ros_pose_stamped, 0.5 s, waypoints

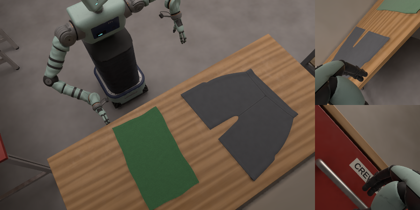R 590 -282 67, 82 0 -57, 57 0 82, 35, tips 13 16 104, 18 63 105, 4 64 105. L 436 352 340, 0 0 -100, -100 0 0, 81, tips 13 10 103, 18 -89 104, 3 -90 105. Base. Camera 1176 -209 1424, -35 18 -92, 52 85 -3
right_pose: {position: {x: 0.5902, y: -0.2817, z: 0.0674}, orientation: {x: 0.629, y: 0.625, z: 0.327, w: 0.327}}
right_gripper: {position: 0.0346}
right_thumb: {thumb_x: 0.0130, thumb_y: 0.0163, thumb_z: 0.1042}
right_index: {index_x: 0.0177, index_y: 0.0631, index_z: 0.1053}
right_middle: {middle_x: 0.0036, middle_y: 0.0638, middle_z: 0.1051}
left_pose: {position: {x: 0.4358, y: 0.3521, z: 0.3398}, orientation: {x: 0.707, y: -0.707, z: 0.000, w: 0.001}}
left_gripper: {position: 0.0806}
left_thumb: {thumb_x: 0.0127, thumb_y: 0.0103, thumb_z: 0.1033}
left_index: {index_x: 0.0178, index_y: -0.0890, index_z: 0.1043}
left_middle: {middle_x: 0.0035, middle_y: -0.0895, middle_z: 0.1053}
base: {forward: 0.0000, left: 0.0000, turn_left: 0.000}

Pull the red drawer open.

right_pose: {position: {x: 0.6102, y: -0.2823, z: 0.0542}, orientation: {x: 0.629, y: 0.625, z: 0.326, w: 0.327}}
right_gripper: {position: 0.0356}
right_thumb: {thumb_x: 0.0131, thumb_y: 0.0154, thumb_z: 0.1043}
right_index: {index_x: 0.0176, index_y: 0.0643, index_z: 0.1054}
right_middle: {middle_x: 0.0036, middle_y: 0.0639, middle_z: 0.1053}
left_pose: {position: {x: 0.4357, y: 0.3521, z: 0.3398}, orientation: {x: 0.707, y: -0.707, z: 0.000, w: 0.000}}
base: {forward: -0.0002, left: 0.0002, turn_left: 0.000}
